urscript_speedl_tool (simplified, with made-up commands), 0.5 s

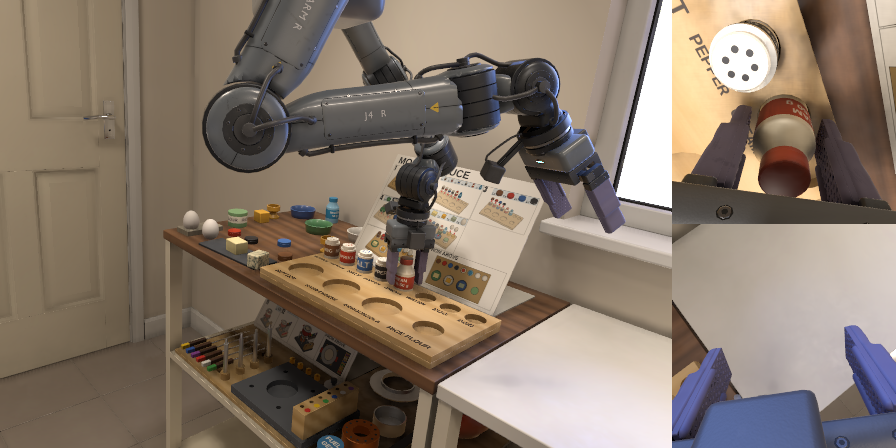R 370 158 717, 61 79 9, 25 -9 -96, 94. L 183 402 1039, 0 100 0, 98 0 21, 52. Base. Camera 453, 2 27 96, 100 -9 0

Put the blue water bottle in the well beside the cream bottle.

right: speedl(in_tool([0.000, 0.000, 0.000, 0.00, 0.00, 0.00]), a=5)
right: rq_move(0)
left: speedl(in_tool([0.013, -0.003, -0.097, 0.00, 0.00, -0.02]), a=5)
left: rq_move(115)
set_base([0.000, 0.000, 0.000])
